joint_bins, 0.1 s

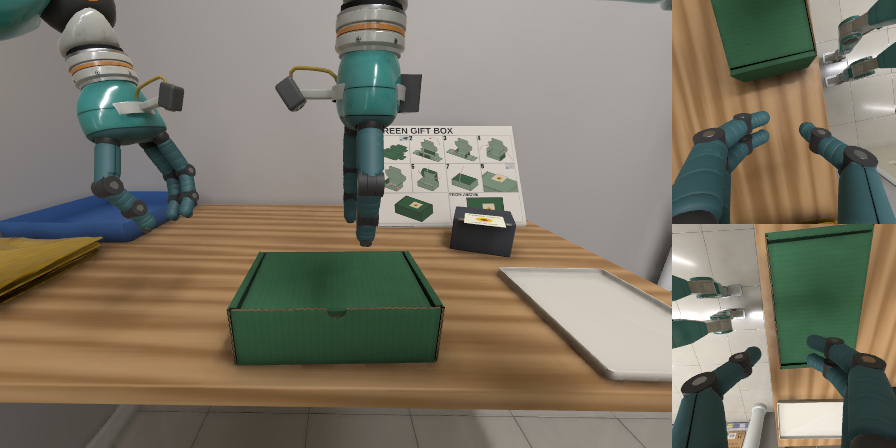R joints 90 32 -60 81 84 -100 67, 492 -27 173, 0 1 -100, 100 -1 0, 50, tips 0 -34 146, 12 33 146, -12 33 146. L joints 76 50 -46 70 90 -98 19, 553 214 161, -6 -26 -96, -97 26 -1, 32, tips 0 26 146, 12 -24 147, -12 -24 146. Torso joints 481. Base. Head 0 18. Camera 200 1 260, 95 0 -31, 0 -100 0

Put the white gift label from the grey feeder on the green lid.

128 128 128 128 128 128 126 101 128 128 128 128 128 128 128 128 128 128 127 128 127 128 128 128 66 128 128 128 128 128 128 128 128 128 128 138 121 128 128 128
